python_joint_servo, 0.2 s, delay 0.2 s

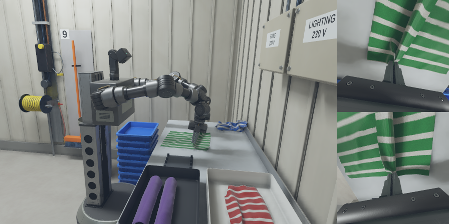R joints 107 2 -131 62 -67 43 58, 602 -142 50, -21 0 -98, 98 -1 -21, 2. L joints 104 -3 -131 52 -67 40 56, 645 114 50, -7 0 -100, -100 1 7, 3. Torso joints 625. Base. Camera 609 -1401 558, -13 96 -25, 99 14 1
right.servo_j([1.859, 0.041, -2.292, 1.078, -1.178, 0.758, 1.013])
right.gripper.move(0.002)
left.servo_j([1.822, -0.045, -2.280, 0.913, -1.161, 0.690, 0.975])
left.gripper.move(0.003)
torso.move(0.625)
base.move(0.000, 0.000, 0.000)

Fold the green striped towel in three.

right.gripper.move(0.059)
left.servo_j([1.823, -0.050, -2.286, 0.906, -1.164, 0.696, 0.970])
left.gripper.move(0.060)
